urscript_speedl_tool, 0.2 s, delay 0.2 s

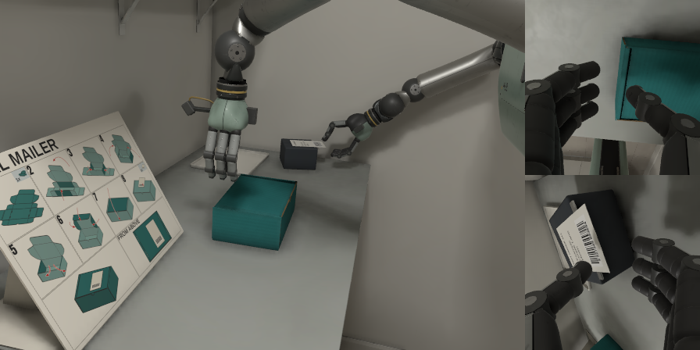R 259 392 1466, -71 67 22, 63 74 -21, 40, tips 0 -30 145, 23 27 146, 0 28 146, -23 27 147. L -55 298 876, -3 100 0, 21 1 98, 26, tips 0 23 145, 23 -21 147, 0 -21 146, -23 -21 146. Base. Camera 1325, 2 33 94, 100 -7 0

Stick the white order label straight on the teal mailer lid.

speedl(in_tool([0.001, -0.036, 0.039, 0.00, 0.00, 0.00]), a=5) # right
rq_move(192) # right
set_thumb([0.000, 0.001, 0.005]) # right
set_index([0.000, -0.017, 0.000]) # right
set_middle([0.000, -0.016, 0.003]) # right
set_ring([0.000, -0.017, 0.000]) # right
speedl(in_tool([-0.002, -0.001, -0.001, 0.00, 0.00, 0.00]), a=5) # left
rq_move(203) # left
set_thumb([0.000, 0.000, 0.000]) # left
set_index([0.000, 0.000, 0.000]) # left
set_middle([0.000, 0.000, 0.000]) # left
set_ring([0.000, 0.000, 0.000]) # left
set_base([0.000, 0.000, 0.00])
